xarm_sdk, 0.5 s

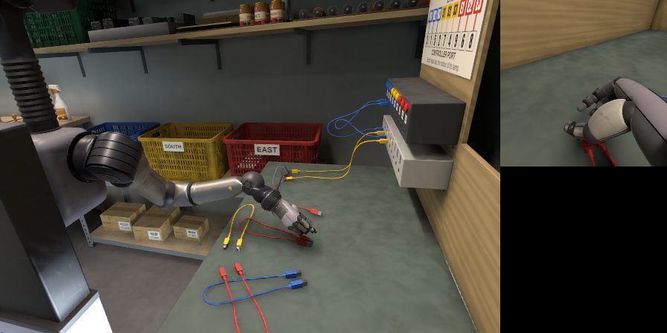R 241 -588 53, 32 -67 -67, -90 -43 0, 12, tips 13 22 105, 12 56 105, 5 36 62, -9 34 55. Base. Camera -432 -638 521, 88 28 -39, 27 -96 -7
arm.set_servo_cartesian([240.6, -587.7, 52.6, 179.7, -47.9, -64.2])
arm.set_gripper_position(122)
arm.move_thumb(13.3, 22.2, 104.9)
arm.move_index(12.3, 56.4, 105.1)
arm.move_middle(5.5, 36.2, 61.9)
arm.move_ring(-8.6, 33.6, 55.2)
base.move(0.0, 0.0, 0.0)

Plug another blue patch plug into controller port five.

arm.set_servo_cartesian([239.7, -587.9, 52.8, 179.8, -47.9, -64.2])
arm.set_gripper_position(120)
arm.move_thumb(13.2, 22.3, 104.9)
arm.move_index(12.0, 56.5, 104.9)
arm.move_middle(5.4, 36.4, 62.1)
arm.move_ring(-8.4, 34.0, 54.7)
base.move(-131.6, 47.4, 1.4)
